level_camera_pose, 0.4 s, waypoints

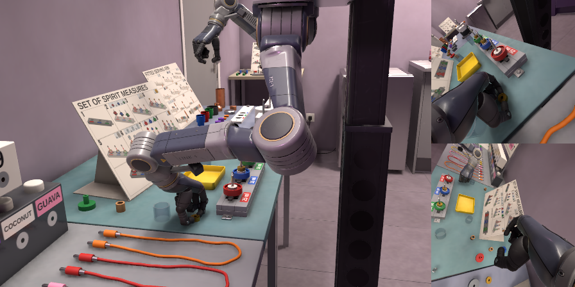R -29 134 1446, 0 100 0, -71 0 -70, 17, tips 17 24 106, 17 70 107, 6 44 74, -10 40 66, -21 39 60. L -66 451 873, 9 99 -5, -49 0 -87, 9, tips 18 -29 106, 18 -62 107, 7 -44 72, -10 -40 64, -21 -39 58. Base. Camera 447, -1 28 96, 100 4 0
R493533611500600500429500430017t500500500i500500500m500500500r500500500l500500500 L484613468509599495451500413009t500500500i500500500m500500500r500500500l500500500 B500500500

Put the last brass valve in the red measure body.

R493533611500600500429500430018i501500500r500499499 L484611468509599495451500413000t500495499i501507498m500500496r500500496l501499496
